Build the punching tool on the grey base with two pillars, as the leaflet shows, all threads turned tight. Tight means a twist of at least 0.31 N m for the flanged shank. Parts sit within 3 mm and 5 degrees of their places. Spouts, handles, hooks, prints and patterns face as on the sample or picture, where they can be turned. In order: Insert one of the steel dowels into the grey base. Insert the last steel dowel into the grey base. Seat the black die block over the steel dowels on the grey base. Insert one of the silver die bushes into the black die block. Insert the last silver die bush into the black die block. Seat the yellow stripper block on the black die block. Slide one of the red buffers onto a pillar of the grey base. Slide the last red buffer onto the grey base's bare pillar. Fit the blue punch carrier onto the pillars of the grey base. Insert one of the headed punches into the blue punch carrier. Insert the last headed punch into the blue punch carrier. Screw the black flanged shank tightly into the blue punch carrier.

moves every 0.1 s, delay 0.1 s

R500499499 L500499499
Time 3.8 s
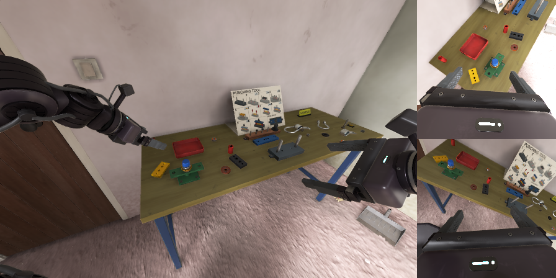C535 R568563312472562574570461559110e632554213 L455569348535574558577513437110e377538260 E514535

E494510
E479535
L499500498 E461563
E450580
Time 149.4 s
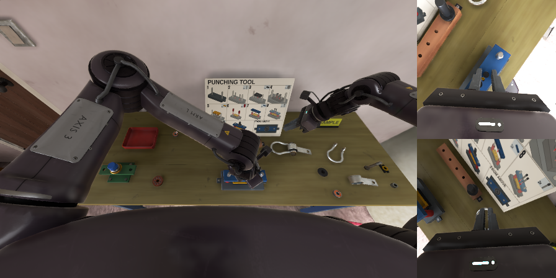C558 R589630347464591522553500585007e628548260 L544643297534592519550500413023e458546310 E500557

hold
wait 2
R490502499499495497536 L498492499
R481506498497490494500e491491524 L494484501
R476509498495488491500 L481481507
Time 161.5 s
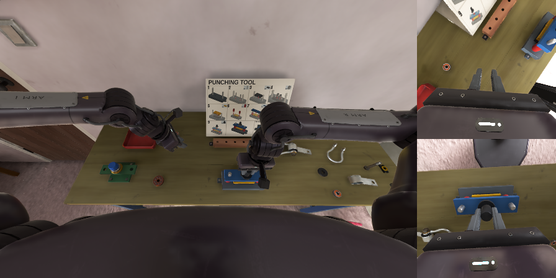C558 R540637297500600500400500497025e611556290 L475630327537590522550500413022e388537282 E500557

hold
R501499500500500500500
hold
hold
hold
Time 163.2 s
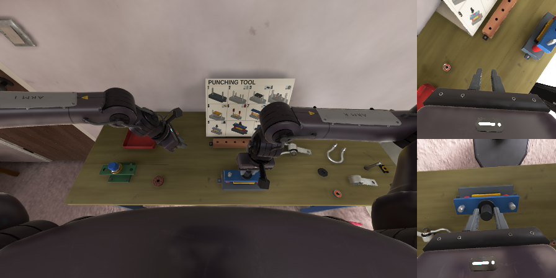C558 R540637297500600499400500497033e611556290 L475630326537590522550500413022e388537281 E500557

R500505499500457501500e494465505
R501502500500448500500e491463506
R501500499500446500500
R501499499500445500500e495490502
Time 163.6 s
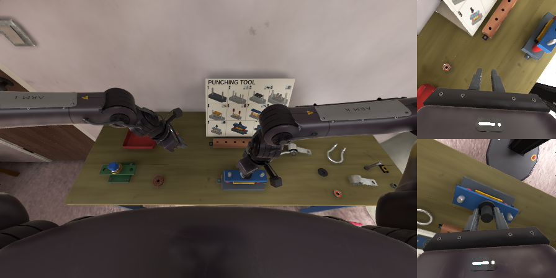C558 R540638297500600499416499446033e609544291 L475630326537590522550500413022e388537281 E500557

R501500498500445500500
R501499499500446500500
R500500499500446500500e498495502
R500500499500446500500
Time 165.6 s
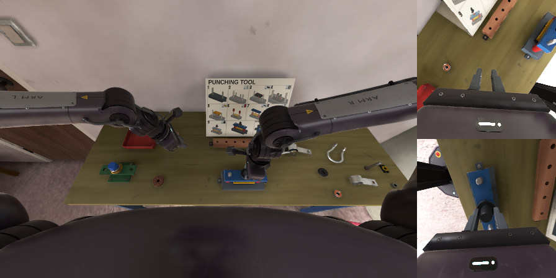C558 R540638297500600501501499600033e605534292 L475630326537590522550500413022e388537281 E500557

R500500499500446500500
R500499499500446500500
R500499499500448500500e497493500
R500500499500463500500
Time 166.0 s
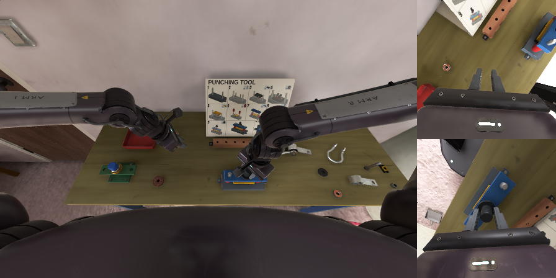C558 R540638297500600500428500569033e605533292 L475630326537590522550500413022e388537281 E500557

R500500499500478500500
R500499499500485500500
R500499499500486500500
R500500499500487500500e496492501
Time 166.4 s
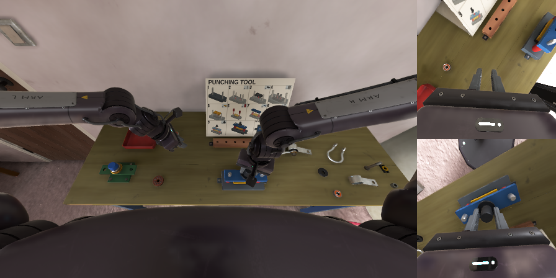C558 R540638297499600500406500533033e604531292 L475630326537590522550500413022e388537281 E500557

R500500499500487500500e488481502
R497500497500486501500e471459502
R499499498500488500500e451441499
R503498500500493499500e462456496
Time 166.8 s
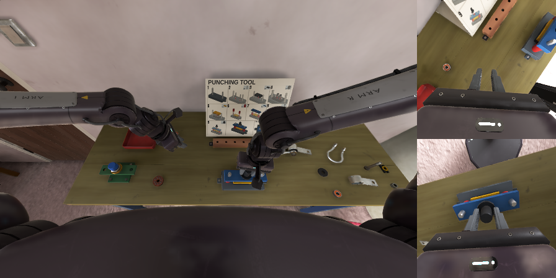C558 R539638297499600500401499513033e597522293 L475630326537590522550500413022e387537281 E500557

R502498500500498500500
hold
R502500499500500500467
R502500499500500500500
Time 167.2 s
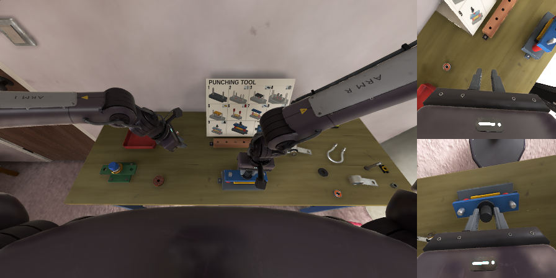C558 R540638297499600500400499506033e589511292 L475630326537590522550500413022e388537281 E500557

hold
hold
hold
hold
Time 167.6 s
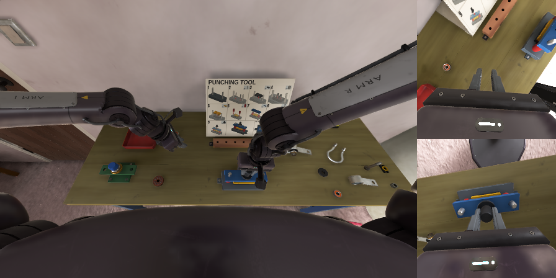C558 R540638297499600499400499506025e589511291 L475630326537590522550500413022e388537281 E500557

hold
hold
R500500499500523500500e519520503
R500500499500546500500e537542504
R500500499500554500500e537552503
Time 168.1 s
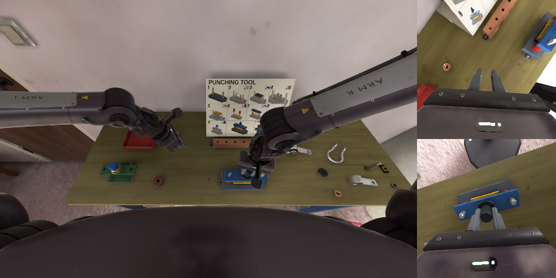C558 R540638297499600500404499529025e592514292 L475630326537590522550500413022e388537281 E500557

R500500499500554500500e532550500
R500500500500555500500
R500500500500555500500
R500500500501554500500
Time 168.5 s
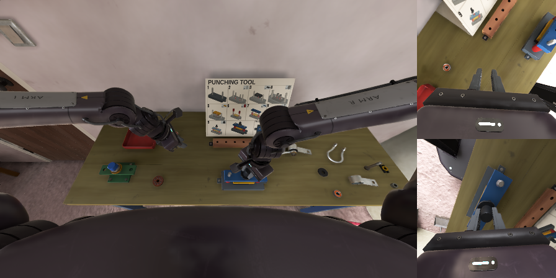C558 R540638297499600500457500590025e604532292 L475630326537590522550500413022e387537281 E500557

R500500500501554500500
R500500500500554500500
R500500500500554500500
R500500500500555500500e500504501
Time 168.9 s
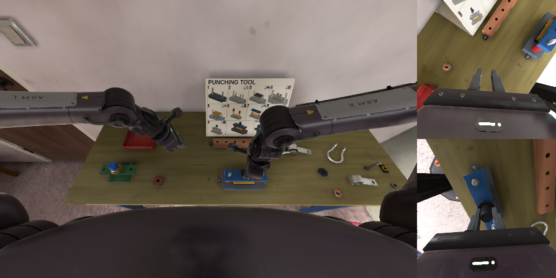C558 R540638297500600500536500593025e606537292 L475630326537590522550500413022e388537282 E500557

R500500500501555500500
R500500500501554499500
R500500500500554500500e497500502
R500500500500554500500
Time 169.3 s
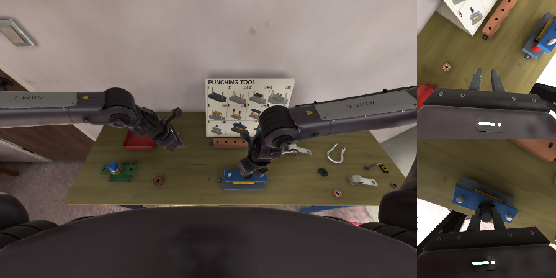C558 R540638297500600500593500537025e607539292 L475630326537590522550500413022e388537282 E500557

R500500500500554500500
R500500500500554500500e499504501
R500500500500554500500
R501500500500554500500
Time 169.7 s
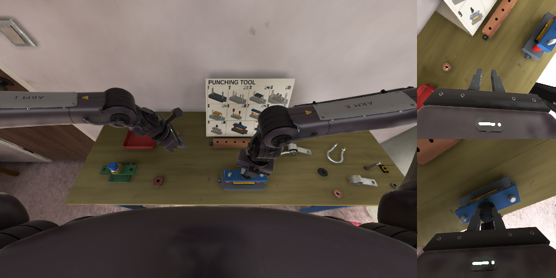C558 R540638297501600500590499457025e607540292 L475630326537590522550500413022e388537282 E500557

R501500500500555500500
R501500500500555500500e502504499
R501500500500554500500
R501500500500554500500
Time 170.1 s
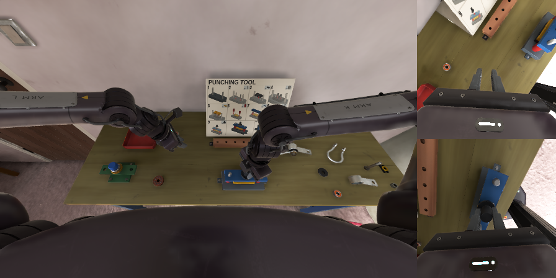C558 R540638297501600499530499404025e608542292 L475630326537590522550500413022e388537282 E500557

R501500500500554500500e502504499
R501500499500554500500e502500499
R501500499500554500500e499494500
R501500499500555500500
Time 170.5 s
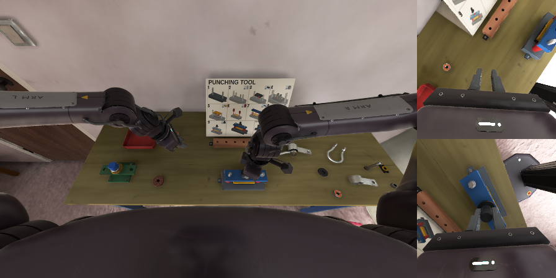C558 R540638297500600499450499413025e608544292 L475630326537590522550500413022e388537281 E500557

R501500499500554500500e501501499
R500500499500554500500
R500500499500551500510e505514498
R500500499500532500508
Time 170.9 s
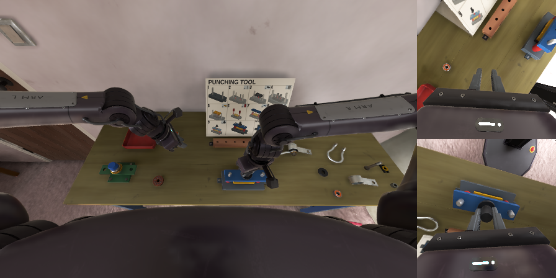C558 R540638297500600499403500477025e609543291 L475630326537590522550500413022e388537281 E500557

hold
hold
hold
hold
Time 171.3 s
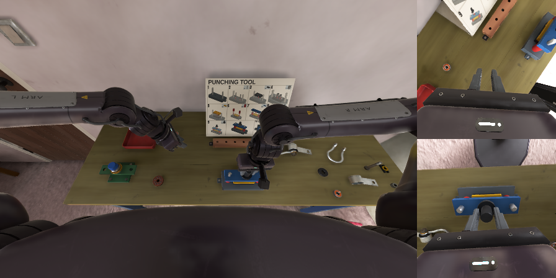C558 R540638297500600499400500495033e609547291 L475630326537590522550500413022e388537281 E500557

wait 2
R500499499500477500500e497489502
R500499499500454500500
R500499499500447500500e498491502
R501500499500446500500
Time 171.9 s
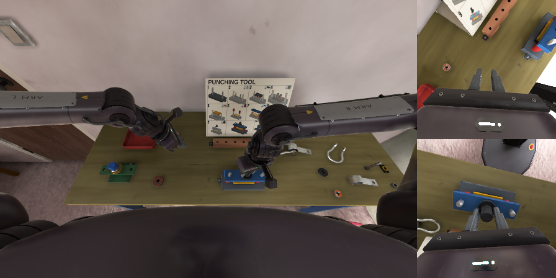C558 R540638297500600499408500462033e608544291 L475630326537590522550500413022e388537281 E500557

R501500499500446500500e496493502
R500499499500446500500
R500499499500445500500
R500499499500445500500e497494502
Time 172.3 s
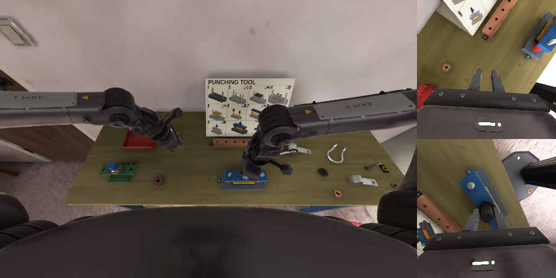C558 R540638297500600499464499407033e607541292 L475630326537590522550500413022e388537281 E500557

R501499499500446500500
R501500499500446500500
R500500499500446501500
R500499499500445501500
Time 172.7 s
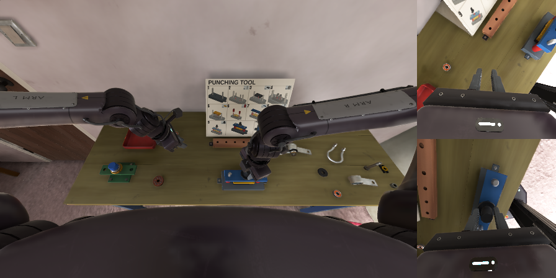C558 R541639297501600499544499410033e606539293 L475630326537590522550500413022e388537281 E500557

R500499499500445500500
R500500499501446500500
R500500499501446500500e496493501
R500499499500445500500
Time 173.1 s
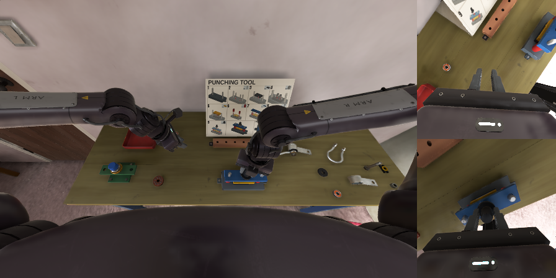C558 R540639297501600500596499472033e606538292 L475630326537590522550500413022e388537281 E500557

R500499499500446500500
R500500499500446500500
R501500499500446500500e497493500
R501499499500446500500
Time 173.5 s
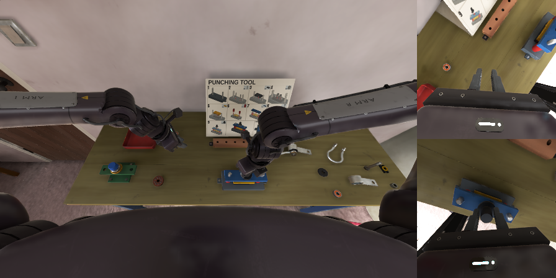C558 R540639297500600501586499552033e605536293 L475630326537590522550500413022e388537281 E500557

R500499499500446500500
R499500499500445500500
R500499499500445500500e504508499
R500499499500446500500
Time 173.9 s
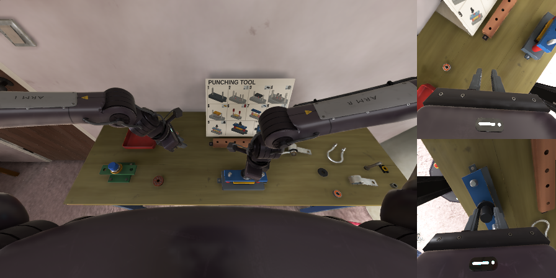C558 R540639297500600501520499598033e604533293 L475630326537590522550500413022e388537281 E500557

R501500499500446500500
R501500499500446500500
R500499499500446500500
R499499499500448500500
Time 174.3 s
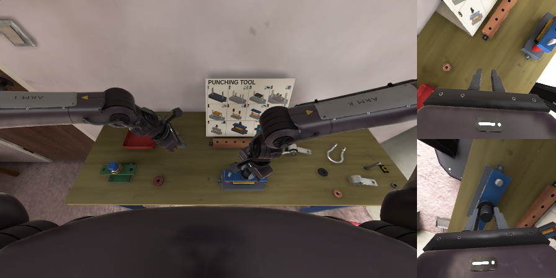C558 R540639297499600500442499582033e605534292 L475630326537590522550500413022e388537281 E500557

R500500499500461500500
R500500499500475500500e497495501
R500499499500482500500
R500499498500483500500e494491501
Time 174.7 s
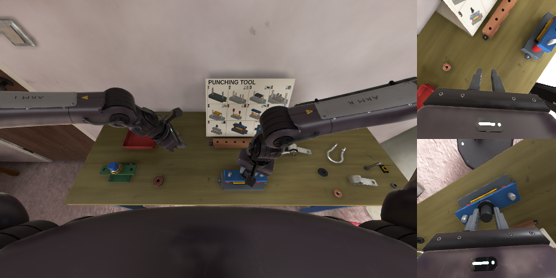C558 R540639297499600500406499535033e604532292 L475630326537590522550500413022e388537281 E500557

R499500498500483500500e479467502
R498500498500484500500e451437502
R500498499500489499500e449442498
hold
